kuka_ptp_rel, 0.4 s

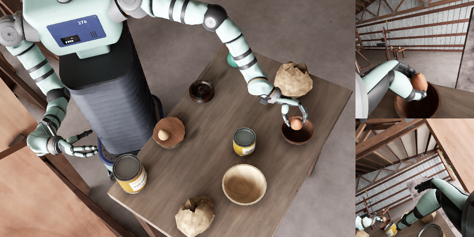R joints 36 -13 17 93 -135 87 160, 530 5 280, -19 97 -12, 92 22 32, 81, tips 13 -10 103, 18 89 104, 3 90 105. L joints 70 77 -125 58 7 -31 -147, 534 719 98, 70 8 -71, -7 -98 -18, 37, tips 13 -14 104, 18 -63 105, 3 -64 105. Torso joints 235. Camera 1201 325 1318, -55 -2 -84, 17 97 -14

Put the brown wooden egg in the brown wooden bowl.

L: PTP_REL {A1 -1.81, A2 -2.24, A3 0.11, A4 -4.90, A5 0.20, A6 2.88, A7 0.43}
L: GRIP(22.3)
